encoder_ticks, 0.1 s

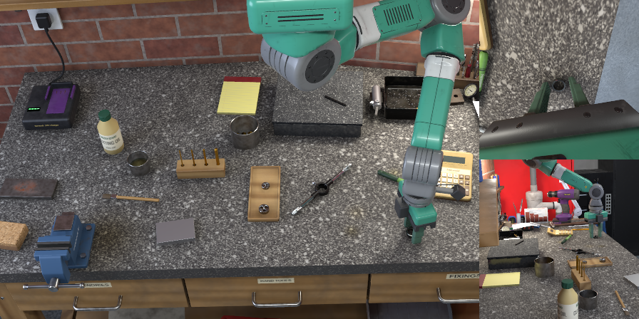R joints -37 87 135 133 -53 -62 -120, 242 -93 15, 0 1 -100, 22 -97 -1, 38. Torso joints 459. Base. Camera -16 -1108 1372, -8 68 -73, 100 3 -8
1624,3033,3589,3560,1446,1346,684,38,459,0,0,2048

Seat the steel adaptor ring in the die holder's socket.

1624,3031,3590,3558,1447,1346,684,7,459,0,0,2048
